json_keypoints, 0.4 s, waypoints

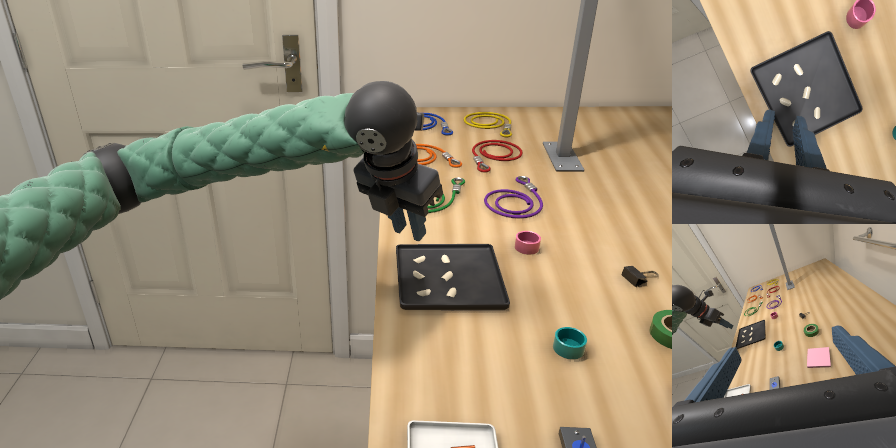R 731 -229 288, 57 77 -29, 78 -62 -11, 110. L 741 289 107, 33 12 -94, 30 -95 -2, 24. Camera 264 -307 584, 43 73 -53, 85 -53 -4
{"right": {"points": [663.3, -321.7, 322.6, 680.6, -189.2, 294.6, 782.1, -269.2, 280.5]}, "left": {"points": [701.6, 274.1, 219.2, 748.0, 267.6, 106.5, 734.8, 309.5, 107.2]}}

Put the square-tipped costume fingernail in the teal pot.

{"right": {"points": [663.8, -321.6, 322.3, 681.0, -189.1, 294.4, 782.6, -269.1, 280.4]}, "left": {"points": [736.3, 245.6, 173.7, 783.3, 238.3, 61.3, 770.2, 280.3, 61.7]}}
